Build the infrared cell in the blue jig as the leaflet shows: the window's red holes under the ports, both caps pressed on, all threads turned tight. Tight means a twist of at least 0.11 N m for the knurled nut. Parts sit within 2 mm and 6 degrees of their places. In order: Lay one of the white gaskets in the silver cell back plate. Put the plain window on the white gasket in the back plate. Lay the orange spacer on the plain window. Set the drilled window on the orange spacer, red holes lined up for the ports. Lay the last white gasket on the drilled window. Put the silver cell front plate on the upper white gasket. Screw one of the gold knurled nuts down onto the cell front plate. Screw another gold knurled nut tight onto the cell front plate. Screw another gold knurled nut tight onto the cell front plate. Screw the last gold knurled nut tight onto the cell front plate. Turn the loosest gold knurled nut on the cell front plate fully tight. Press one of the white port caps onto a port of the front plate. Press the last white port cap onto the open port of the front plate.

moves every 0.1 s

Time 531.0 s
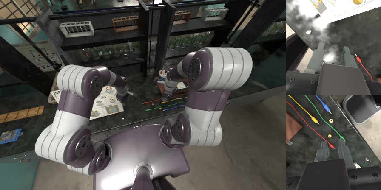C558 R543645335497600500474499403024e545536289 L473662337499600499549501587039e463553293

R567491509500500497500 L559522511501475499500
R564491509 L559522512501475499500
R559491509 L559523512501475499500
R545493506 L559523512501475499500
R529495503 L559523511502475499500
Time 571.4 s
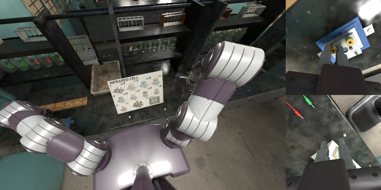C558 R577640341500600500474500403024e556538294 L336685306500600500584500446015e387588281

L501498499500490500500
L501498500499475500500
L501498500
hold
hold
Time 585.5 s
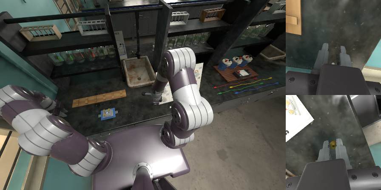C558 R528674336501600500493500400015e535552314 L359670315500600500527500404024e402568285

R487500497500476500500
R479500496500462500500
R473500496500451501500
R470501495500446501500
R469501494499444501500
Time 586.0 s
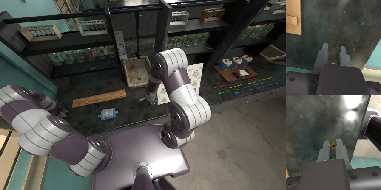C558 R517675334501600501560500420015e527553312 L359670315500600500527500404024e402568285

R470501494499444501500
R470501495500444501500
R470501495500445501500
R470501494500445500500
R470501494500444500500
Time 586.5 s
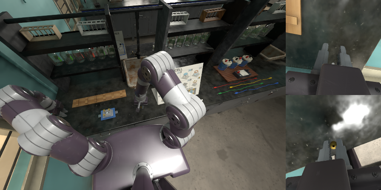C558 R501676331501600500600499508015e517555310 L360670315500600500527500404024e402568285

R469501495500444500500
R469501495500444501500
R470501495500444501500
R471501494500445500500
R470500495500445500500
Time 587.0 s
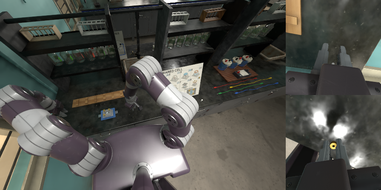C558 R485677329501600500545500589015e508558308 L360670315500600500527500404024e403568285

R470501495500444500500
R470501495500444501500
R470501495500445501500
R470500495500445501500
R470501495501445500500
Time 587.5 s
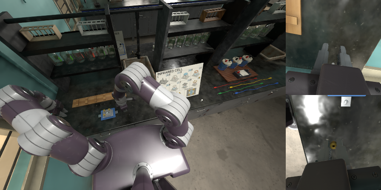C558 R468677326500600500448501585015e499562305 L360670315500600500527500404024e403568285

R470501495501445500500
R471501494500445501500
R470500495500444501500
R471501495500444501500
R471501495500445500500
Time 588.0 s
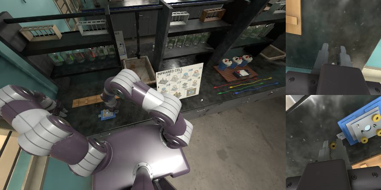C558 R452678324500600500400500500015e491568303 L360670315500600500527500404024e403568285

R470501495501445500500
R471500495501447501500
R477500496500456501500
R484500497500468501500
R492500498500483501500
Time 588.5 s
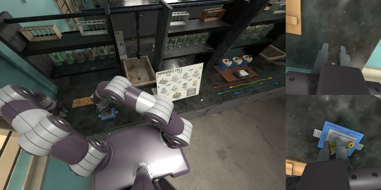C558 R439679321500600500433500425015e485574301 L360671315500600500527500404024e403568285

hold
hold
R502499499500500500500
hold
R501500498
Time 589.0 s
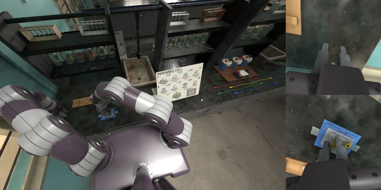C558 R438679321500600500437500422015e484574301 L360670315500600500527500404024e403568285

R501501497
R501504498
R502507499
R502507499
R501506499
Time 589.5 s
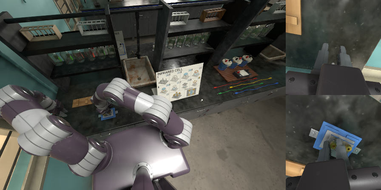C558 R438682320500600500437500422015e483576301 L360670315500600500527500404024e403568285

R501505499
R501505499
R501504499
R502503499
hold
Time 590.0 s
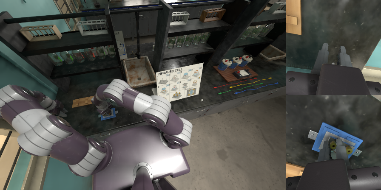C558 R438684320500600500437500422015e483578301 L360670315500600500527500404024e403568285

hold
R502500500500524500500
R502500500500549500500
R502500500500560500500
R502500500499561500500
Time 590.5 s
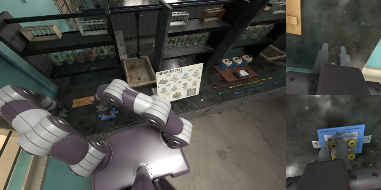C558 R438684321500600500403500477015e483578301 L360670315500600500527500404024e403568285

R502500499499562500500
R502500499500562500500
R502500499500561500500
R502500500500561501500
R502500500500562501500
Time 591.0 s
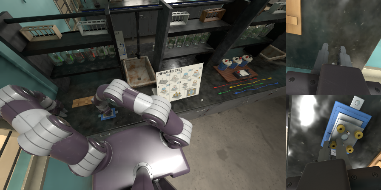C558 R438684321500600500436500577015e483578301 L360670315500600500527500404024e403568285

R502500500500562500500
R502500499499561500500
R502500499499561501500
R502500499499561501500
R502500499499561500500
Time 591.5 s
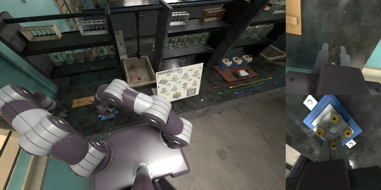C558 R438684320500600500541500591015e483578301 L360670315500600500527500404024e403568285

R502500500499561500500
R501500500500561500500
R501500500500560500500
R501500500500560501500
R502500500500561501500
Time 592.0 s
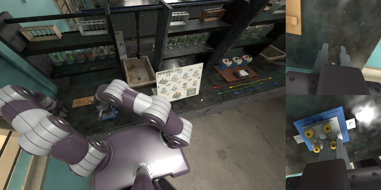C558 R438684321500600500600500504015e482578301 L360670315500600500527500404024e403568285

R502500500500561501500
R502500500500561501500
R502500500500561501500
R502500500500560501500
R502500500500560500500
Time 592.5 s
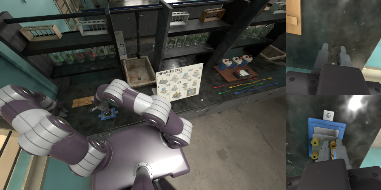C558 R438684321500600500548500412015e483578301 L360670315500600500527500404024e403568285

R502500499500561500500
R502500499500557500510
R502500499500536500508
R501500500500514501500
hold
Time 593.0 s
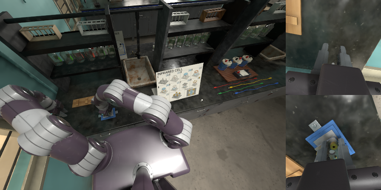C558 R438685321500600500484500401023e483579301 L360670315500600500527500404024e403568285

R501498499500496500500
R501498499501476500500
R501499499501455500500
R501499499500444500500
R501499499500442499500
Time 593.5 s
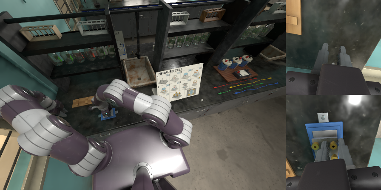C558 R438684320500600500547500412023e483578301 L360670315500600500527500404024e403568285

R501499500500442500500
R501499500500442500500
R502499499500442500500
R502499499501442500500
R501499499501442500500
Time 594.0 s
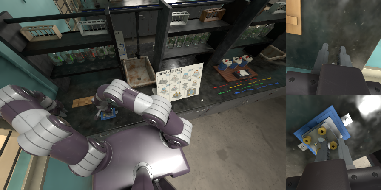C558 R438684320500600500600500498023e483578301 L360670315500600500527500404024e403568285

R501499499500442499500
R501499499500442499500
R501499500500442500500
R501499500500442500500
R502499499501442500500
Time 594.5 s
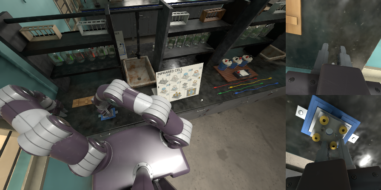C558 R438684321500600500551500586023e483578301 L360670315500600500527500404024e403568285

R502499499501442500500
R501499499501443499500
R501499500500443499500
R501499499500442500500
R501499499500442500500
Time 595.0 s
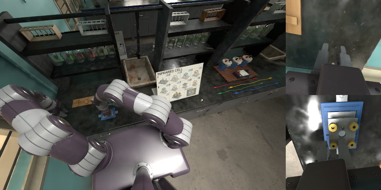C558 R438684320500600500450500587023e483578301 L360670315500600500527500404024e403568285

R501499499501442500500
R501499500501442500500
R502499500500442500500
R502499499500442500500
R501499499501442500500
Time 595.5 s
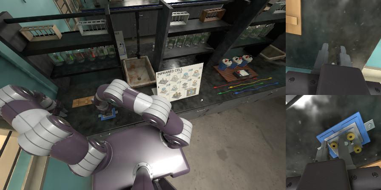C558 R438684320500600500400500499023e483578301 L360670315500600500527500404024e403568285

R501499499501442500500
R501499499500446500487
R501499500500466500500
R501499500500487500500
hold
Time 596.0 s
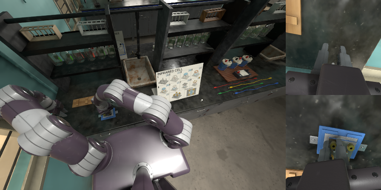C558 R438684321500600500420500440014e483578301 L360670315500600500527500404024e403568285

R501499500500501500496
R501499500501501500505
hold
hold
hold
hold
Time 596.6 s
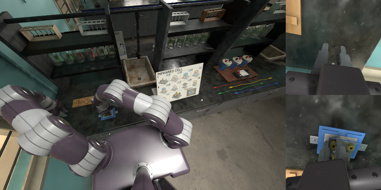C558 R438684321500600500419500441014e483578301 L360670315500600500527500404024e403568285

R501499499500523500500
R501499499500547501500
R502499499500557501500
R502499499499558501500
R502499499499558500500
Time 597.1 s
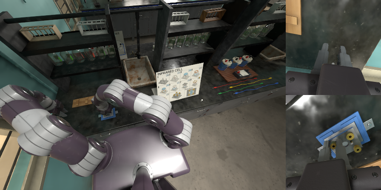C558 R438684320500600500401500512014e483578301 L360671315500600500527500404024e403568285

R502499499500558500500
R502499499500558500500
R502499499499558500500
R502499499499558500500
R502499499500558500500
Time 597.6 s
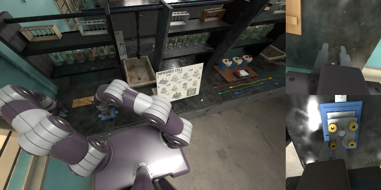C558 R438684320500600500472500596014e483578301 L360671315500600500527500404024e403568285

R502499499500558500500
R502499499500558501500
R502499499499557501500
R502499499499557501500
R502499499499558500500
